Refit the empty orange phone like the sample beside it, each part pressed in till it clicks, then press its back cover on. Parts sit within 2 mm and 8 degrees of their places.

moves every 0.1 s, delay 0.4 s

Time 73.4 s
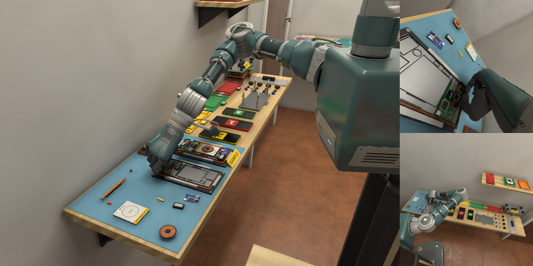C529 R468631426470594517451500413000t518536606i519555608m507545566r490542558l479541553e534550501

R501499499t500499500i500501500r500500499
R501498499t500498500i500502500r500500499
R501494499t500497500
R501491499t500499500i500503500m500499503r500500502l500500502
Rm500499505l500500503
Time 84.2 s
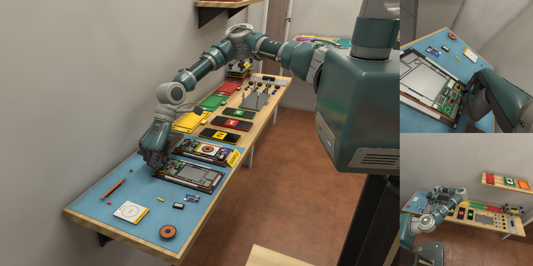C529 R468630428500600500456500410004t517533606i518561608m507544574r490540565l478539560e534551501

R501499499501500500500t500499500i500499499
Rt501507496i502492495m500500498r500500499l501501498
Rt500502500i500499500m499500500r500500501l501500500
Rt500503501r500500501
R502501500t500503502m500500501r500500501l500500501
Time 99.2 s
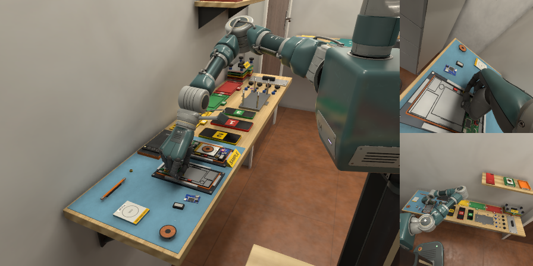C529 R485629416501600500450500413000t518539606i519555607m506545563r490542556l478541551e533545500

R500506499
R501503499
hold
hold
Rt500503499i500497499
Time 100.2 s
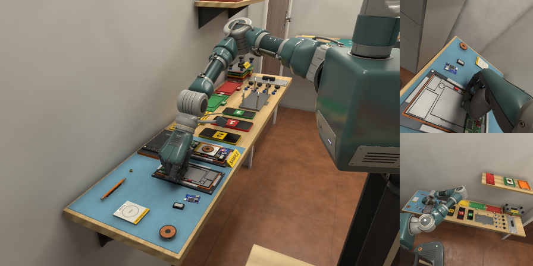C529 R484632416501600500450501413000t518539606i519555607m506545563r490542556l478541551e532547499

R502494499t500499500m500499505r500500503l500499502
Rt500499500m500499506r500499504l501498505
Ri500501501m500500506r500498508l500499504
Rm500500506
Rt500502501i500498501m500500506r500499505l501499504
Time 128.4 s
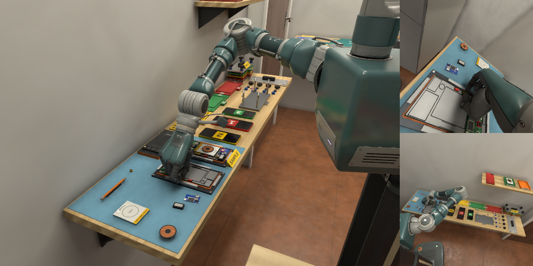C529 R484632415501600500451501413000t518538606i519556608m507545563r490543556l478542551e532547500

Rt500498500i500502500
Rt500497500i500502500
Rt500497500i500503500
Ri499503500
Ri499503500
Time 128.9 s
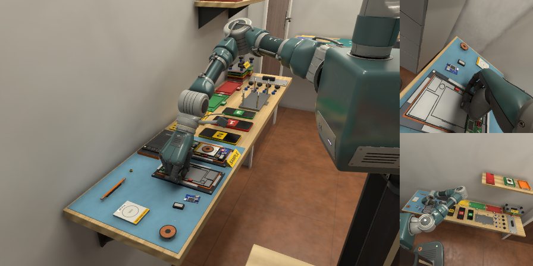C529 R485632415501600500451501413000t518537606i519557608m507545563r490543556l478542551e532547500

hold
Ri500501501
R501498499
R501495499i500499500
R501489499i500500499m500500502r500499501l500499501
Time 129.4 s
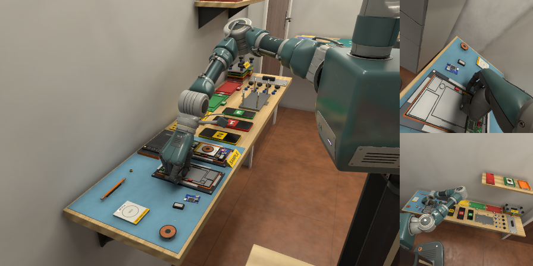C529 R485632415501600500451501413003t518534606i518560607m507545563r490543556l478542551e532547500

R501481499i500500499m500499506r500499502
R502480499t500499500i500501500r500498506l501498505
R502487499m500500506r500499504l501499504
Rm500500506r500499506l501498504
Rr500499505l500499504
Rl500500504
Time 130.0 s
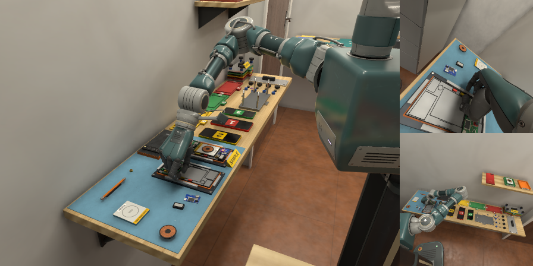C529 R484628415501600500451501413003t518534606i518560607m507544565r490542557l478541551e534545500

R500502500t499504501i500496501m500500501r500500503
R499507502
R499510504499500501500i501495500
R500511502t500502500i501494500
R500509501i501495500
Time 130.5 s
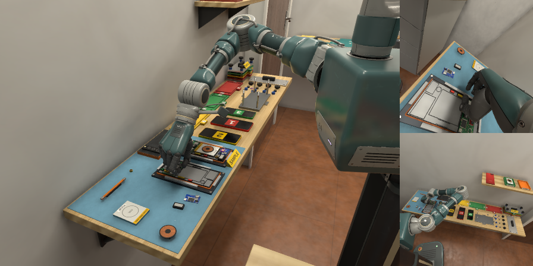C529 R485625416501600500451501413004t518533606i518561607m507544573r490540565l478539558e535544501

R500506499t500502500i500495500
R501504499t500502500
Rt500504500
R501500499t500505499i500499499
Rt501505497i501494497r500500499
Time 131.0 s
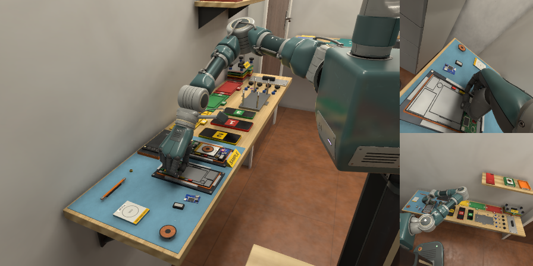C529 R484629417500600499451499413000t517538607i519554608m507543574r490540566l478539559e535547501

Rt501503497i501495497m500500497r500500497l501500497
Rt501501498i501497498
R501500499m500500497r500500497
R501502498m500500497r500500497l500500498
R501504498l500501498
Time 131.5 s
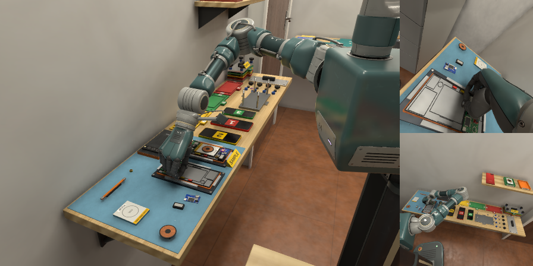C529 R484630417500600499451499413000t517541607i519552609m507543574r490540566l478539559e534547501

R501504499r500501498
R501504499
R501507500t500502499e497501497
R502515501i500499500
R502520502t500502499
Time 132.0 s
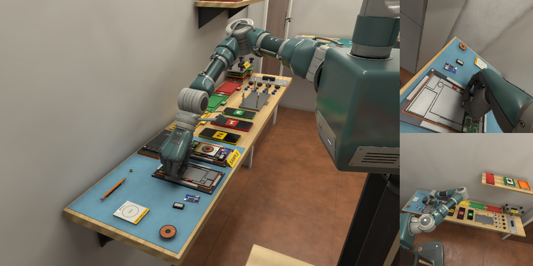C529 R484631417500600499451499413000t518540606i520551608m507544569r490540562l479540556e534547501

Rt500502500
hold
R503517503
R503517503
R503512502t500501502i500501504
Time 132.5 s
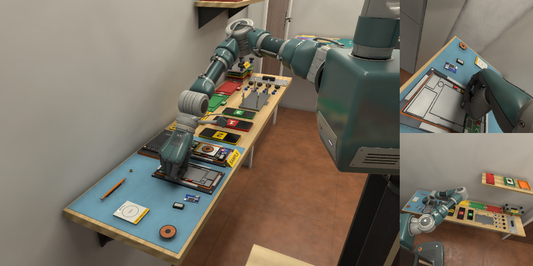C529 R483632416498600498451498413000t518539604i520550604m507544569r490541561l479540555e533548500

R503500502t499493504i498510505m499500502r500500502l500500501
R503490500502497499500t497484504i497522505m499500504r499500503l500499504
R504488496501491500500t497480501i497526503m500500505r499500503
R505490490501483500500t499486499i497519500m500500504r500500502l500499503
R507493487501474500500t501492499i499508499r500500502
R507493485500468500500i499502500e487509491
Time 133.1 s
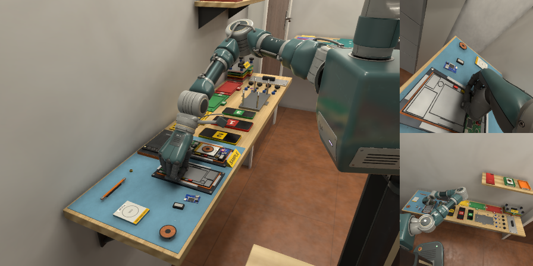C529 R484632417500600499451499413000t518537605i520551604m507544569r490541561l479540555e534548500

R508493484499465500500t501499500i500499500
R507493484499465500500r500499501
R507494484500465500500
R507494484500465500500e478507479
R507496485500465500500e476505475
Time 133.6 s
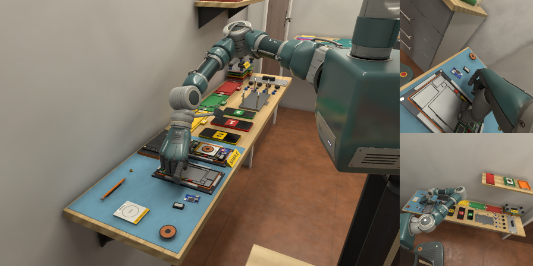C529 R485628414500600500477500403028t516518606i516577608m506543574r490541565l478539559e531549498

R507497485500465500500e476504473
R508498485500465500500e477504471
R507497484500466500500e477503468
R507498485501466501500e478501467
R507499486501468501500
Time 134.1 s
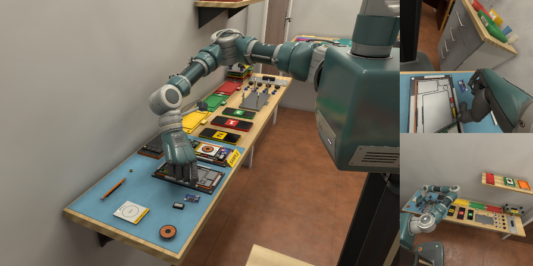C529 R489625405500600500545500410028t517517606i516576608m506543574r490540566l478539559e520553488

R506499489500474500500
R504499492500483500500
R502500496500492500500
hold
hold
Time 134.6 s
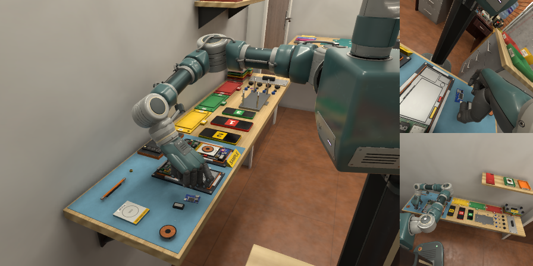C529 R492624399500600500585500448028t517517606i516576608m506543574r490540566l478539559e508555473

hold
R501511500501501500500
R500522502501502500500e500510499
R500527502501502500500e499511497
R501523500
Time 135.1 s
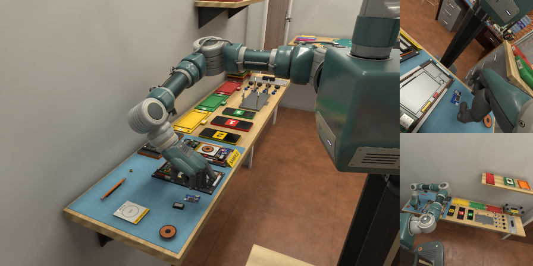C529 R493624396500600499594500467028t517517606i516576608m506543574r490540566l478539559e506555468

R501516499
R501508499
hold
R501501499
hold
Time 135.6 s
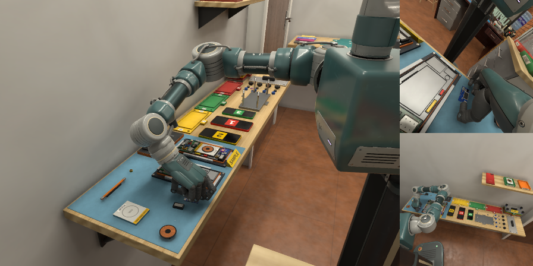C529 R493634397500600501594500465028t517517606i516576608m506543574r490540566l478539559e506560467

Rt499500500
Rt500503500i500498501
Rt500505500i500495500
hold
Ri500495500
Rt500502500i500495501
Rt500499500i500498500
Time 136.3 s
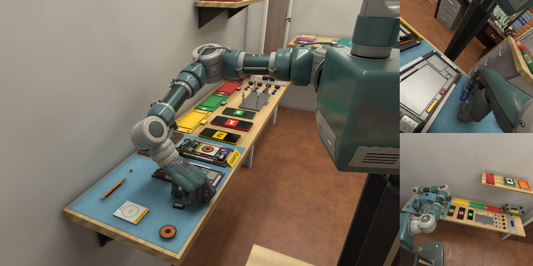C529 R493635397500600500594500465026t516519606i517575607m506543574r490540566l478539559e506561467

Rt500502499i501497499m500500497r500501498l501500498
R500501500t500505498i501495498r500500497
Rm500500497r500500497l501501497
R501499500t501507498i501493498m500500497r500500497
Rm500500497r500500497l501500498
R501498499t500506498m500500497r500500497l500500498
R501496499m500500497r500500497l500500498
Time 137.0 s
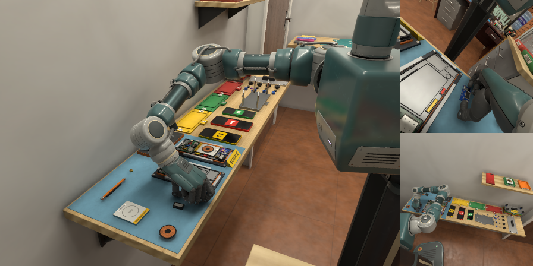C529 R493635397500600500594500465022t516521607i517571607m506543572r490540564l479539558e506561467

R501494499
R501494500500501500500m500500497r500501497l500501498
R503493502500507500500
R505493506500514500500m500500497l500501498
R507492510500523500500e516492530
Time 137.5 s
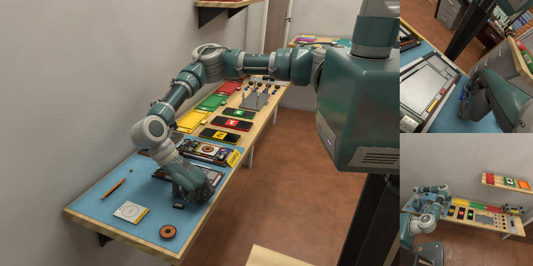C529 R493635397500600501594500465021t517521607i517571608m506544568r490540560l479540554e506561467

R509491513500530500500m500501498r500501499l500501499
R510492515500534500500
R510496516500535500500
R509499515500534500500r499501499e531493536
R509500515500534500500e531491533
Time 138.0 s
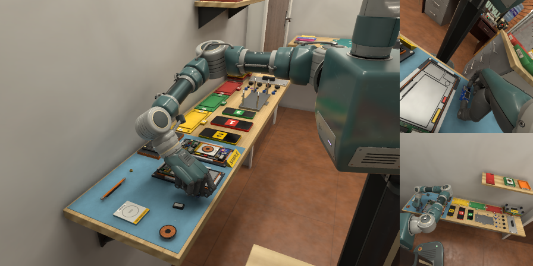C529 R494631400500600501585500448021t517521607i517571608m506544564r490541557l478541552e510558475

R510500514500534500500e533492530
R510500515500534500500e534491528
R510500516500534501500
R510500516500534501500
R510501515500535500500
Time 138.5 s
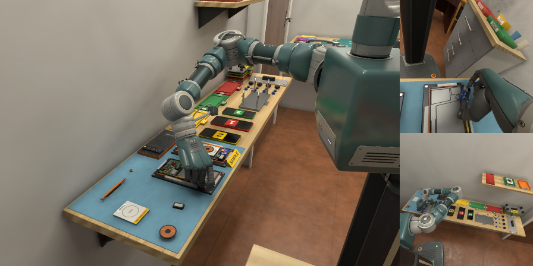C529 R499629408501600500540500408022t517521607i517571608m506545563r490542556l478542551e525554494

R510500514500534500500
R508500511500528500500
R506500508500520500500
R503501504501511500500
hold
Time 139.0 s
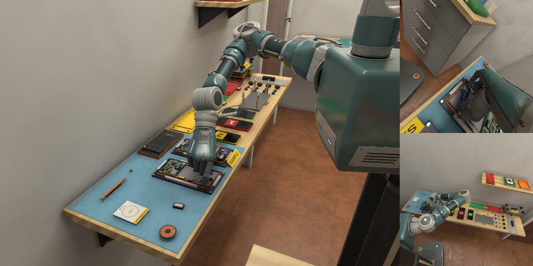C529 R504629416500600500479500402022t517521607i517571608m506545563r490542556l478542551e542550506

hold
hold
R500503497500502500500
R499506496500504500500
R499507496
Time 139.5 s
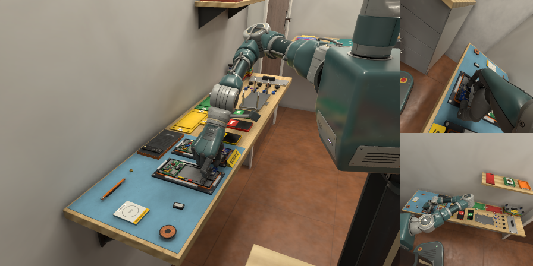C529 R507629420500600500451500413022t517521607i517571608m506545563r490542556l478542551e551552510

R500506498
hold
R501503499
hold
hold
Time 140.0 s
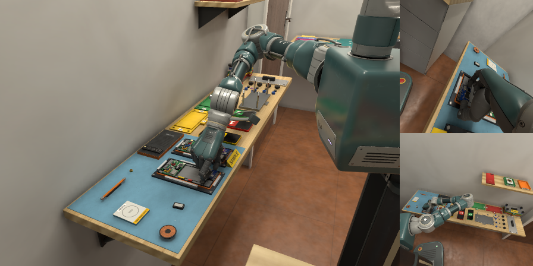C529 R506631419500600500448500415022t517521607i517571608m506545563r490542556l478542551e549553510

Rt500503500i501496499
R500502499t501500500i500499500
Rt500499500i500501500
R501501499t500498500i500502500
R501498499t499498500i500503500
R501496499
R501496499m500500502r500499501l500499501
Ri499501500m500499506r501497503l500500503
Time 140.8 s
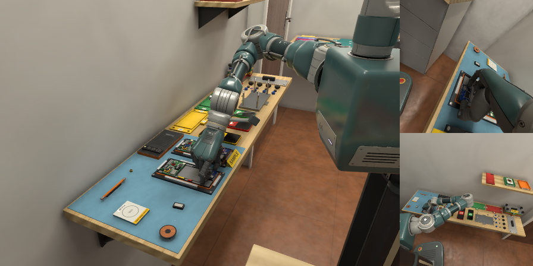C529 R506632419500600500448500415022t517521606i517572608m506545563r490542556l478542551e549553509

R501499499r500498506l500499504
Rm500500506l501498506
Rt500501501i500497500m500500507r500500507l501498506
R501500500t501503501i501495500
Rt501504500
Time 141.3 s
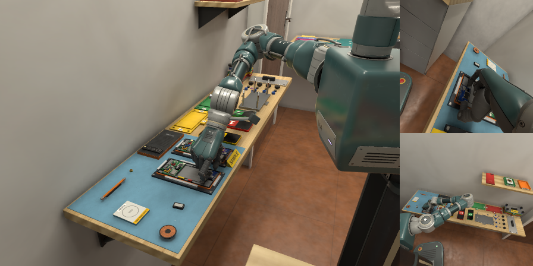C529 R506631419500600500448500415025t516519606i517575608m506544565r490541557l478541552e549553510

R501500500i501495500
R501500500t500502500i500495500
R501500501t500502500i500495500
Rt500503500i500495500
R501500500t501504500i501495500
